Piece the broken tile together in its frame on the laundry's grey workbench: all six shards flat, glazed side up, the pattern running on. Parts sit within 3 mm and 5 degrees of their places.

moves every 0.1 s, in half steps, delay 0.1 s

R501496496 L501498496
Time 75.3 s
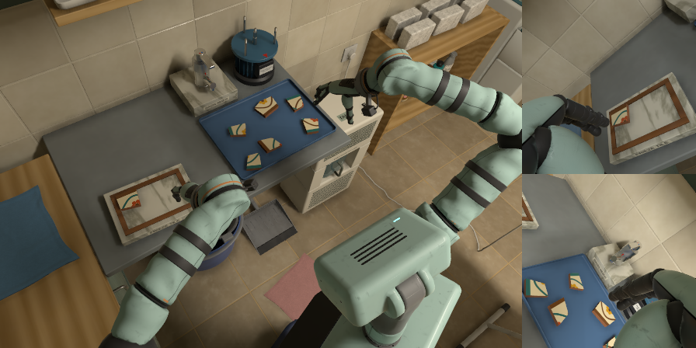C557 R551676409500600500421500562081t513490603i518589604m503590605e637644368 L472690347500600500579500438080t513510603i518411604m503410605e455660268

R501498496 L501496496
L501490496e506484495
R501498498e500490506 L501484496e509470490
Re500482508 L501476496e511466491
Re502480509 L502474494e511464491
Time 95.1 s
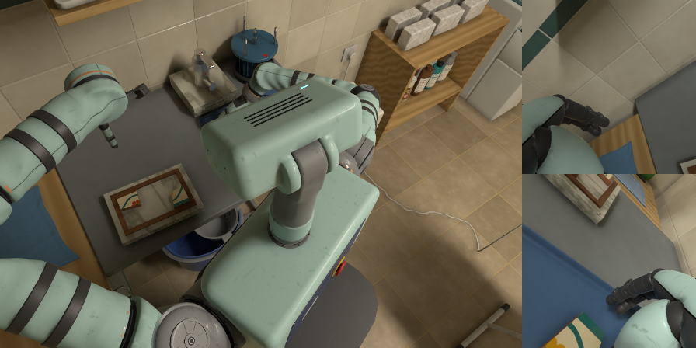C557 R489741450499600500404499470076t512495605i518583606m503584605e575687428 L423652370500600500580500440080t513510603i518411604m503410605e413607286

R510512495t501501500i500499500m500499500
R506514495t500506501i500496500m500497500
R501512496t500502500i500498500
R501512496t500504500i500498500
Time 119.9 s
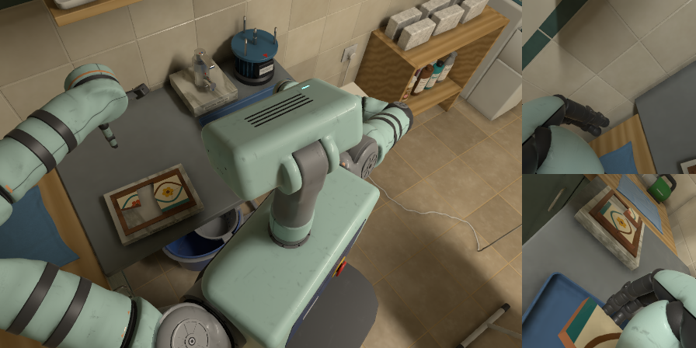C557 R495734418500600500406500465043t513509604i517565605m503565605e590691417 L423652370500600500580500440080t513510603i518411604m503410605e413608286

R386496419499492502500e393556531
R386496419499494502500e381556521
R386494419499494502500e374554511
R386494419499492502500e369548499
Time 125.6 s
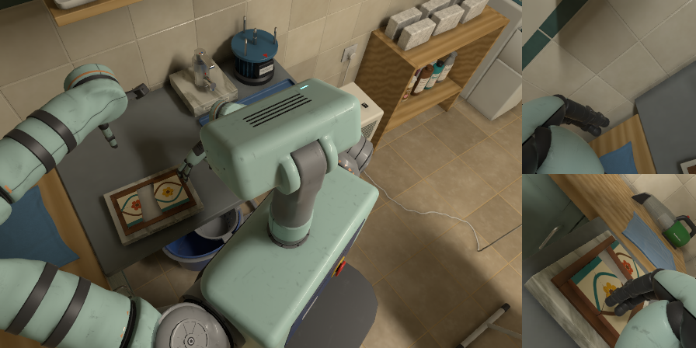C557 R473733405496600498416495446071t513498604i517581606m503581605e562702424 L423652370500600500580500440080t513510603i518411604m503410605e413608286

R617498583501494496500e611442499
R617498583501494496500e601444490
R616498582501496496500e589448482
R612502581501496496500e575452478
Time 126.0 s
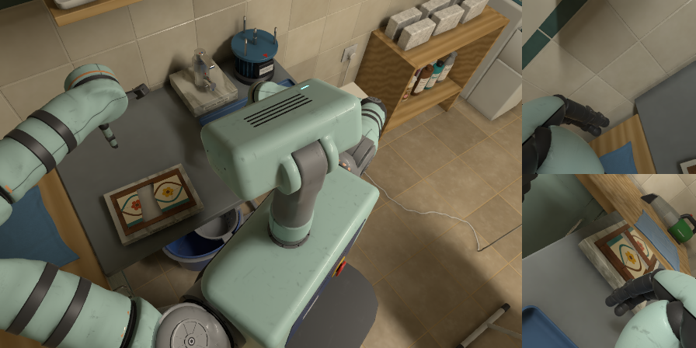C557 R499733424497600498418497443071t513498604i517581606m503581605e585690421 L423652370500600500580500440080t513510603i518411604m503410605e413608286

R607508575501494496500e561462476
R585516558
R559524540
R534528525
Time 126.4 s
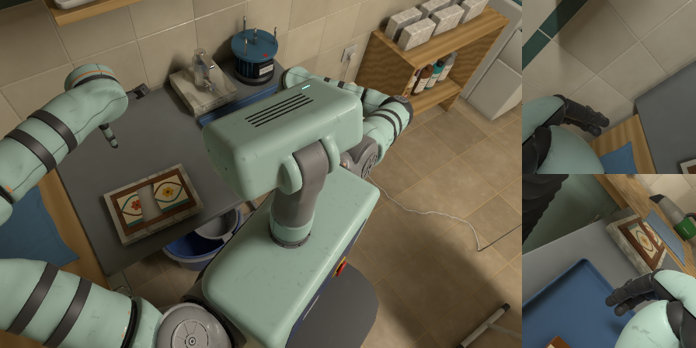C557 R515738435498600498419497441071t513498604i517581606m503581605e595685416 L423652370500600500580500440080t513510603i518411604m503410605e413608286

R517528511
R508516502502498499500
hold
hold
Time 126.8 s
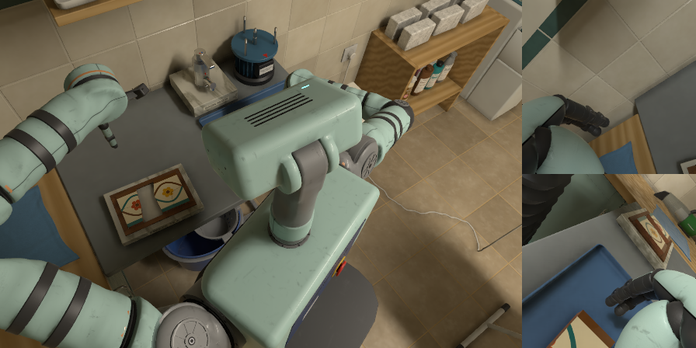C557 R517741436499600499420498440071t513498604i517581606m503581605e595687415 L423652370500600500580500440080t513510603i518411604m503410605e413608286

hold
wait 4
R499512496t500506500i500496500m500495500
R499528496t500511500i500490500m500489500
R499526498500502500500t500512500i500490500m500488500
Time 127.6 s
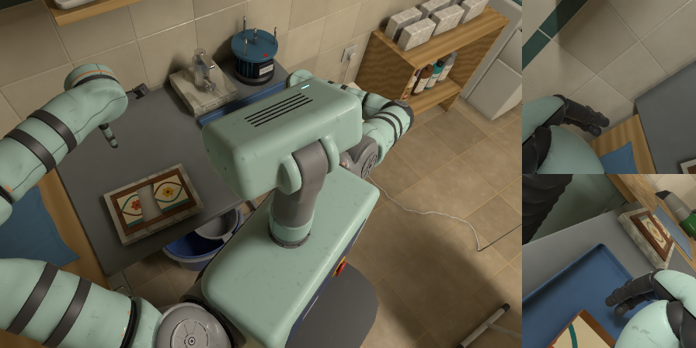C557 R517743436499600499420498440065t513501605i517579606m503578605e594689414 L423652370500600500580500440080t513510603i518411604m503410605e413608286

R499516498t500510500i500491500m500489500
R501506496t500504500i500497500m500495500
R501500496t500498500i500497500m500501500
Rt501504500i500499500m501498500
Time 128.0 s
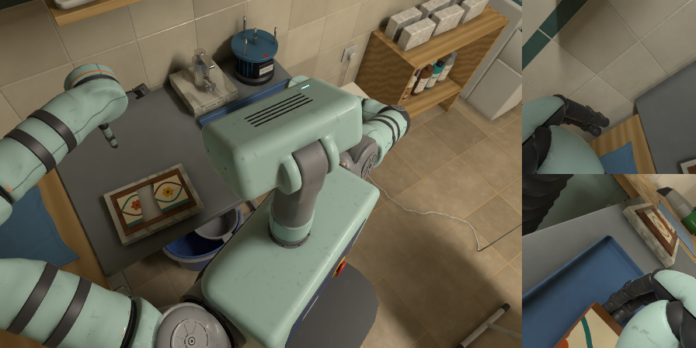C557 R516747436499600499419498441049t512508605i517570606m503569606e594691414 L423652370500600500580500440080t513510603i518411604m503410605e413608286

Rt501510499i500496499m501496499
Rt501515498i500494499m500494498
R501496498
R501484498t501515498i500491499m500493499
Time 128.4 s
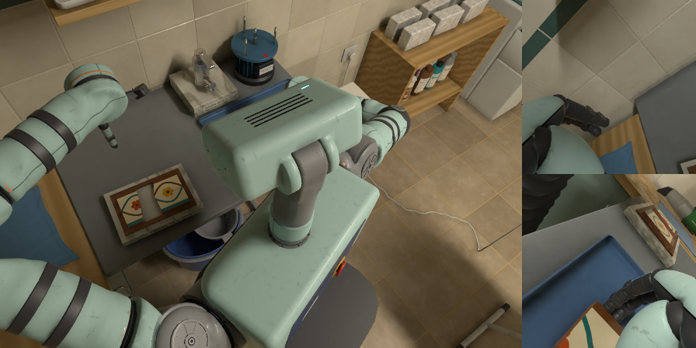C557 R517747436499600499419498441047t513510604i517569605m503569605e594691414 L423652370500600500580500440080t513510603i518411604m503410605e413608286

R499470498
R488456490500506500500
R474448482500514500500
R451456469500526500500
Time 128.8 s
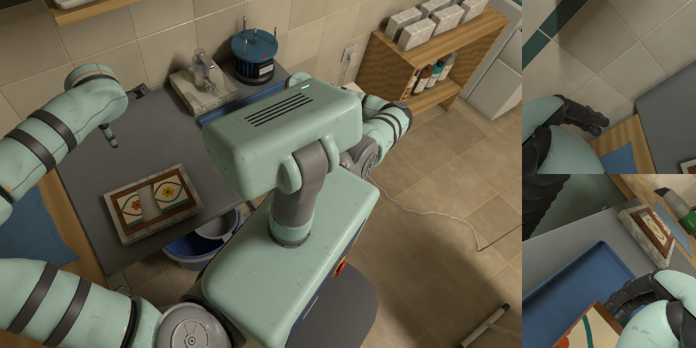C557 R514739435499600499416499445046t513510604i518569605m503569605e595686416 L423652370500600500580500440080t513510603i518411604m503410605e413608286

R428468456500540500500e483508509
R408480446500550500500e469524512
R397486438500556500500e449538516
R392488435499558502500e430558513
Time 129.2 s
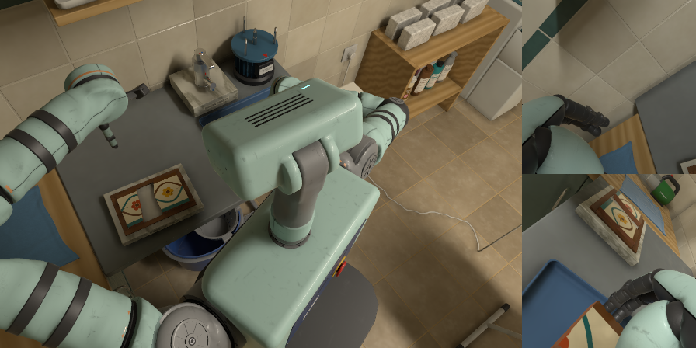C557 R495735424501600500402501478046t513510604i518569605m503569605e588690419 L423652370500600500580500440080t513510603i518411604m503410605e413608286

R390490434501560502500e408578502
R390492436501560502500e386588491
R390492436501560502500e367590477
R390494434501560502500e352584458
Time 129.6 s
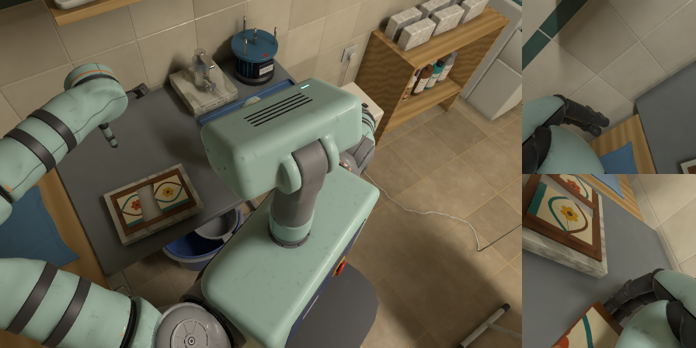C557 R470734411500600499403500524046t513510604i518569605m503569605e563708418 L423652370500600500580500440080t513510603i518411604m503410605e413608286

R388494434501558502500e343572439
R388494434502558501500
R390496434504560501500t499514499m500493499
R394498435504558501500e358514402
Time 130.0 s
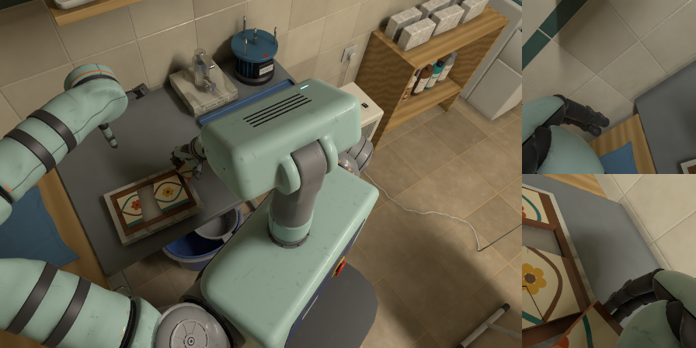C557 R449734399500600500420500560046t513510604i518569605m503569605e529721401 L423652370500600500580500440080t513510603i518411604m503410605e413608286

R402500438502554501500e372488418
R423502448502542501500e404480436
R446506463502528501500
R471510479502516501500
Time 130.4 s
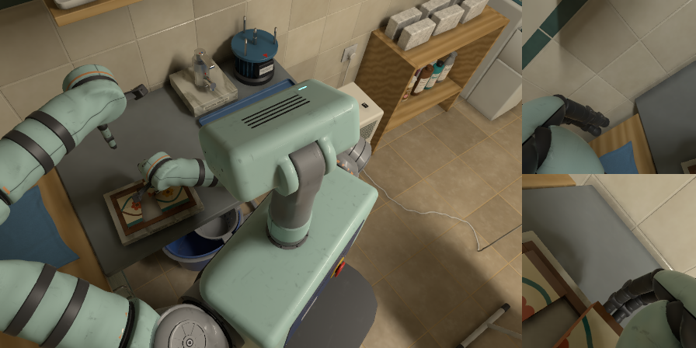C557 R428735387500600501448499586046t512510605i518568605m503568605e507718386 L423652369500600500580500440080t513510603i518411604m503410605e413607286

R488512490502508501500
hold
hold
hold
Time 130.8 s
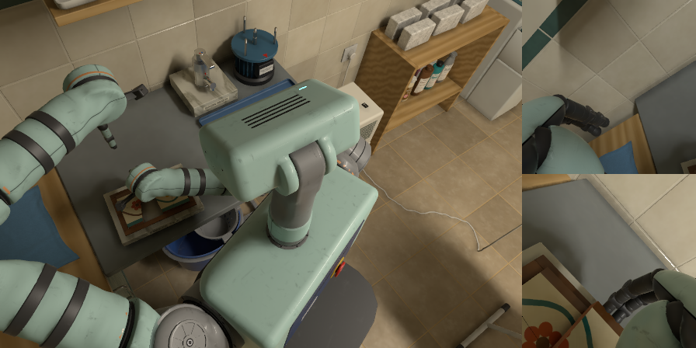C557 R426737386500600501452499587046t512510605i518568605m503568605e506718384 L423652370500600500580500440080t513510603i518411604m503410605e413607286

hold
hold
Rt501515498i500493500
R502498501
hold
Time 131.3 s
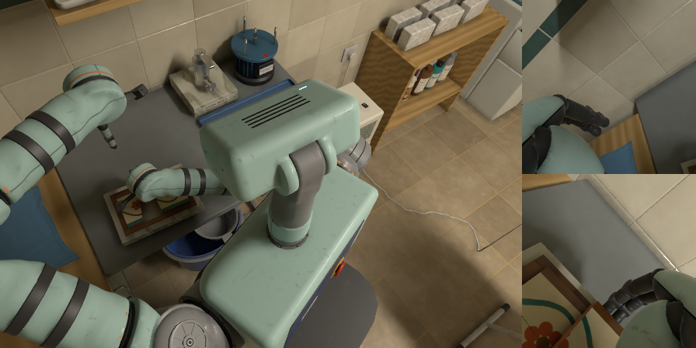C557 R426737386500600501451499587046t513510605i518569605m503568605e506718384 L423652369500600500580500440080t513510603i518411604m503410605e413607286

hold
R505498504503498503500
R509500505507496504500
R507500504
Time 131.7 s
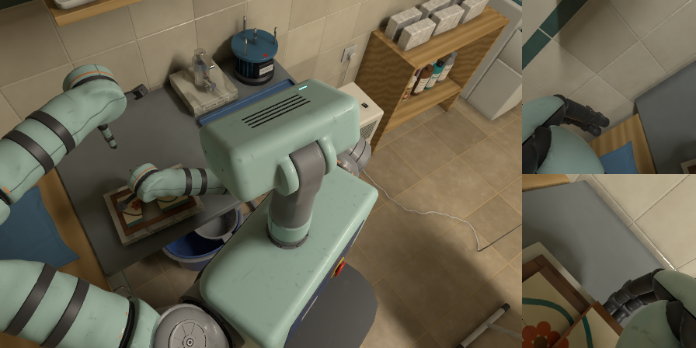C557 R427738387498600505450495586046t513510605i518569605m503569605e507718386 L423652369500600500580500440080t513510603i518411604m503410605e413607286

R504502501
R502508499
R502512494
R501510496
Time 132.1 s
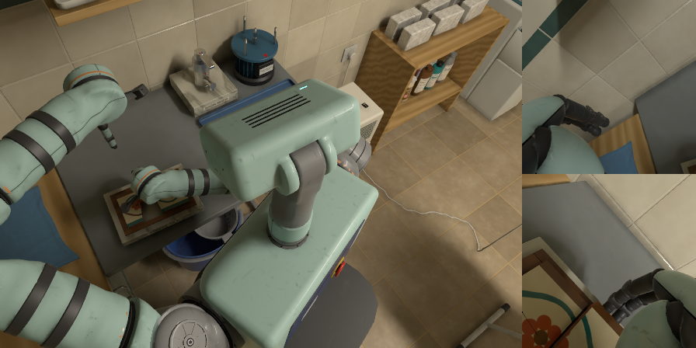C557 R426740386498600505450495586046t513510605i518569605m503569605e508718386 L423652370500600500580500440080t513510603i518411604m503410605e413607286

R502506499
hold
hold
R502498501
hold
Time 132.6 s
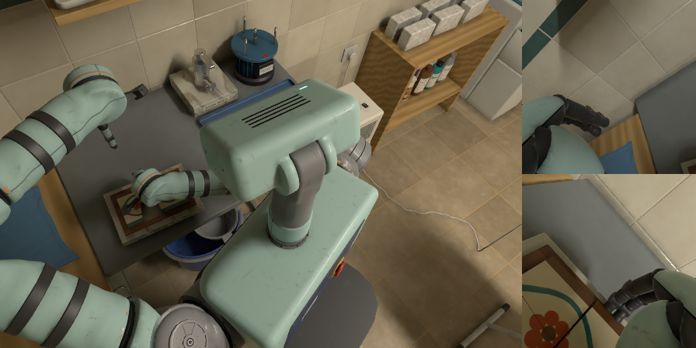C557 R427742386498600505450495586046t513510605i518569605m503569605e508719386 L423652370500600500580500440080t513510603i518411604m503410605e413607286

Rt501511499i500494500m500495499
R502498499t500504500i500498500m500498500
Rt500499500i500501500m500501500
Rt500499500i500501500m500501500
Rt500498500i500502500m500502500
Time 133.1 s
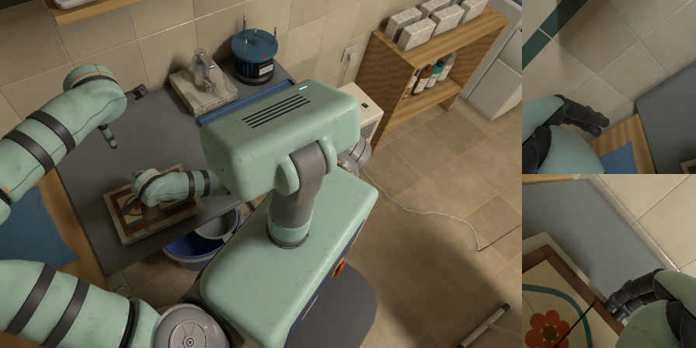C557 R427742386498600505450495586049t513508605i518570606m503570606e508719386 L423652369500600500580500440080t513510603i518411604m503410605e413607286

Rt500498500i500503500m500503500
Rt500496500i500504500m500505500
hold
Rt500498500i500501500m500502500
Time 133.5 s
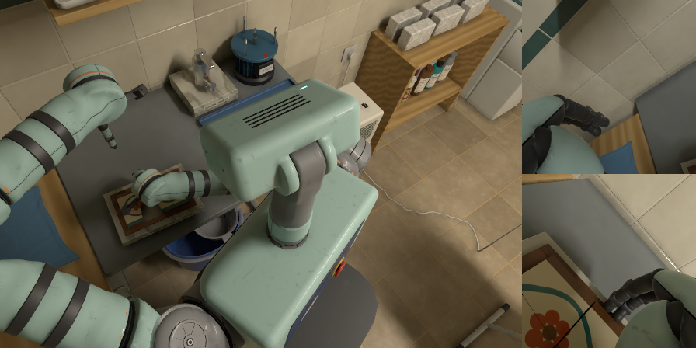C557 R427742386498600505450495586057t513504605i518574606m503575606e508719386 L423652370500600500580500440080t513510603i518411604m503410605e413607286

R500496500t500497500i500503500m500503500
R500484500t500491500i500508500m500508500
R504472501t500491500i500509500m500509500
R514468508
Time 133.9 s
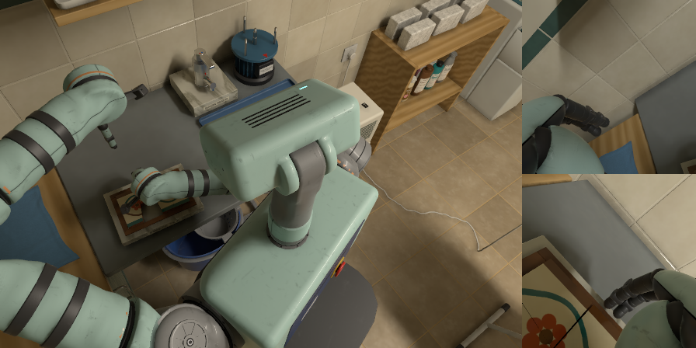C557 R427739387498600504450495586072t513497605i518582606m503581606e508718386 L423652370500600500580500440080t513510603i518411604m503410605e413607286

R527472521e515504513
R552480542e538512526
R574484561500502500500e561520533
R592490577e579520542
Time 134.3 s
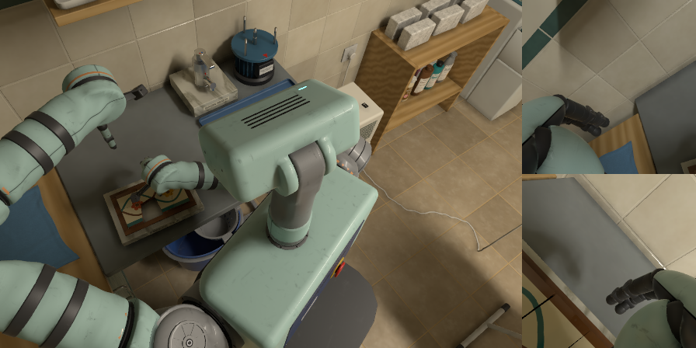C557 R437734395498600504450495587077t513495605i518584606m503584606e516721390 L423652369500600500580500440080t513510603i518411604m503410605e413607286

R603492589e596514549
R608494592499502498500e603504553
R608496592499504498500e609492553
R608496592e614482552
